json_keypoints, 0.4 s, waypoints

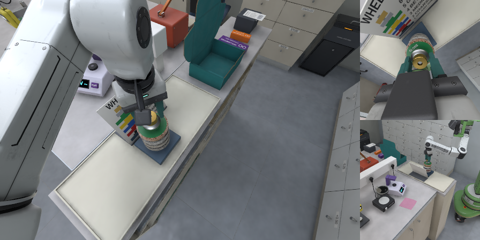R 697 312 192, 0 0 -100, 55 -83 0, 47. Base. Head 8 60. Camera 508 205 519, 49 7 -87, 14 -99 0
{"arm": {"points": [697.2, 311.6, 311.5, 678.6, 339.5, 191.5, 715.9, 283.6, 191.6]}, "base": [0.0, 0.0, 0.000], "head": [0.140, 1.048]}

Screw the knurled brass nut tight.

{"arm": {"points": [694.8, 311.0, 311.5, 661.2, 311.5, 191.5, 728.3, 310.5, 191.5]}, "base": [0.1, -0.3, 0.000]}
